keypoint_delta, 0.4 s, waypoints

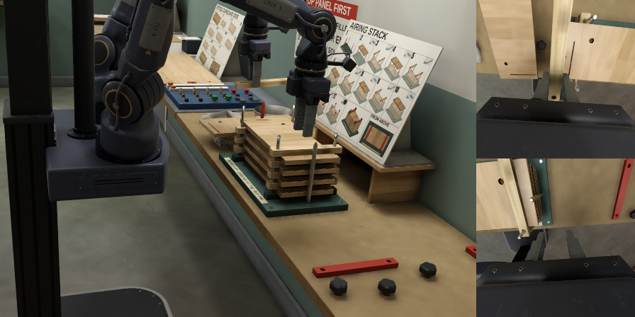R 172 381 1200, 0 100 0, 33 0 -94, 36. L 74 374 1581, 6 100 2, 33 0 -95, 21. Base. Camera 606, 3 36 93, 100 -8 0

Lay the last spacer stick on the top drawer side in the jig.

R500500499 L516524444481501514495501474 B500500500
